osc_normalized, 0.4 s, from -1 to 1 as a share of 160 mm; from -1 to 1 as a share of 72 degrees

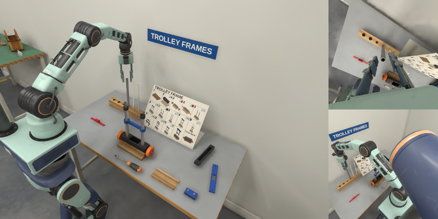R 660 114 298, 1 0 -100, 71 -71 0, 40. Base. Camera -261 -759 974, 69 41 -60, 55 -83 6

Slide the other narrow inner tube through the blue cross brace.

[0.001, 0.001, -0.003, 0.000, 0.000, 0.000, 0.90, 0.000, 0.000, 0.000]
